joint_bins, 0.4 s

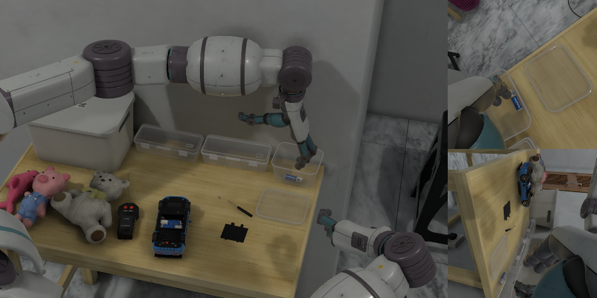R joints 85 35 -26 67 -72 86 39, 905 -247 137, 63 59 -50, -69 73 0, 119, tips 21 -14 152, 29 128 154, 6 130 155. L joints 119 16 -81 53 76 -95 -9, 896 115 120, -42 50 -75, -56 50 66, 119, tips 21 44 130, 30 -160 131, 6 -160 131. Torso joints 289. Camera 67 -1087 1388, 38 65 -66, 86 -50 0

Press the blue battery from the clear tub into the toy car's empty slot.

128 128 128 128 128 128 128 255 128 128 128 128 128 128 128 128 128 123 132 128 133 126 132 129 255 128 128 128 128 128 128 128 128 128 128
